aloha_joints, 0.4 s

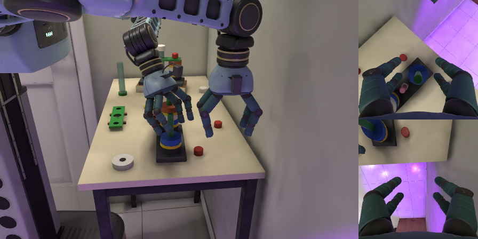R joints 106 41 -116 76 -74 78 -154, 564 -269 150, 0 0 -100, 100 7 0, 64, tips 19 -40 131, 19 40 131, -19 40 131, -19 -40 131. L joints 83 2 -98 92 -123 64 -32, 451 -159 104, 38 -33 -86, -66 -75 0, 66, tips 18 41 131, 19 -41 131, -19 -42 131, -19 42 131. Torso joints 689. Base. Camera 467 -795 424, -1 90 -44, 100 1 0
[1.447, 0.034, -1.706, 1.609, -2.147, 1.118, -0.564, 0.59, 0.018, 0.041, 0.131, 0.019, -0.041, 0.131, -0.019, -0.042, 0.131, -0.019, 0.042, 0.131, 1.853, 0.713, -2.032, 1.320, -1.294, 1.361, -2.681, 0.57, 0.019, -0.040, 0.131, 0.019, 0.040, 0.131, -0.019, 0.040, 0.131, -0.019, -0.040, 0.131, 0.689, 0.000, 0.000, 0.000]

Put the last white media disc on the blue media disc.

[1.573, 0.196, -1.576, 1.797, -1.905, 1.302, -0.640, 0.60, 0.018, 0.042, 0.131, 0.019, -0.042, 0.131, -0.019, -0.042, 0.131, -0.019, 0.043, 0.131, 1.866, 0.748, -2.041, 1.407, -1.312, 1.346, -2.631, 0.58, 0.019, -0.040, 0.131, 0.019, 0.041, 0.131, -0.019, 0.040, 0.131, -0.019, -0.040, 0.131, 0.689, 0.000, 0.000, 0.000]
